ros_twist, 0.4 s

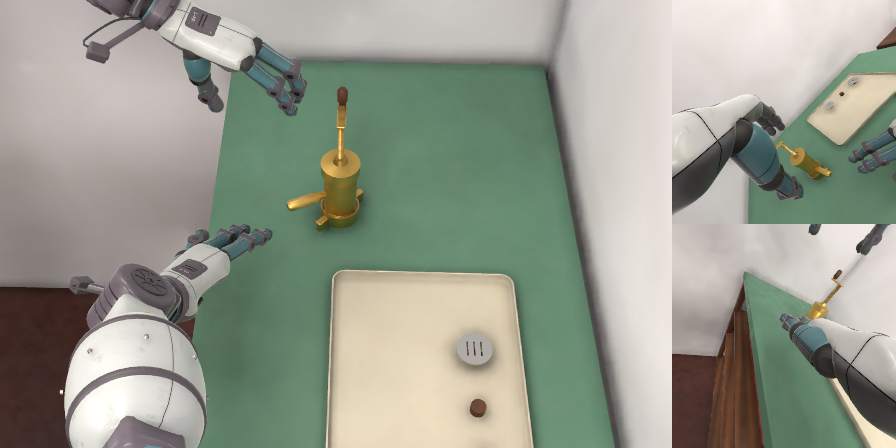R 615 -57 840, 13 11 -99, 81 56 17, 35, tips 73 128 92, 37 177 120, 6 190 126. L 749 87 1074, 31 -6 -95, -73 62 -28, 100, tips 21 2 153, 30 -118 154, 6 -118 154. Base. Camera 488 -814 1937, 25 58 -77, 92 -39 1

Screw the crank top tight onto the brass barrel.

right_twist: {linear: {x: 0.000, y: 0.000, z: 0.000}, angular: {x: 0.00, y: 0.00, z: 0.00}}
right_gripper: {position: 0.035}
right_thumb: {thumb_x: 0.000, thumb_y: 0.000, thumb_z: 0.000}
right_index: {index_x: 0.000, index_y: 0.000, index_z: 0.000}
right_middle: {middle_x: 0.000, middle_y: 0.000, middle_z: 0.000}
left_twist: {linear: {x: 0.000, y: -0.001, z: 0.000}, angular: {x: 0.00, y: -0.01, z: 0.02}}
left_gripper: {position: 0.100}
left_thumb: {thumb_x: 0.000, thumb_y: 0.000, thumb_z: 0.000}
left_index: {index_x: 0.000, index_y: 0.000, index_z: 0.000}
left_middle: {middle_x: 0.000, middle_y: 0.000, middle_z: 0.000}
cmd_vel: {linear: {x: 0.000, y: 0.000}, angular: {z: 0.000}}
